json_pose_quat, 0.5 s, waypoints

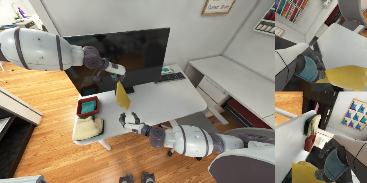R 426 30 463, 95 18 -26, -19 98 0, 42, tips 21 27 153, 30 89 154, 6 89 155. L 629 79 634, 35 6 -94, -19 98 -1, 0, tips 21 -49 154, 29 -63 155, 9 -62 155. Base. Head -5 48. Camera 104 -7 1073, 67 -6 -74, -9 -100 0
{"right": {"position": [0.426, 0.030, 0.463], "rotation": [0.606, -0.075, 0.790, 0.056], "gripper": 0.042, "thumb": [0.021, 0.027, 0.153], "index": [0.030, 0.089, 0.154], "middle": [0.006, 0.089, 0.155]}, "left": {"position": [0.629, 0.079, 0.634], "rotation": [0.178, -0.095, 0.979, 0.014], "gripper": 0.000, "thumb": [0.021, -0.049, 0.154], "index": [0.029, -0.063, 0.155], "middle": [0.009, -0.062, 0.155]}, "base": [0.000, 0.000, 0.000], "head": [-0.086, 0.836]}

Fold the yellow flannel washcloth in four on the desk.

{"right": {"middle": [0.006, 0.089, 0.154]}, "left": {"thumb": [0.026, -0.086, 0.136], "index": [0.028, -0.037, 0.143], "middle": [0.007, -0.049, 0.148]}}
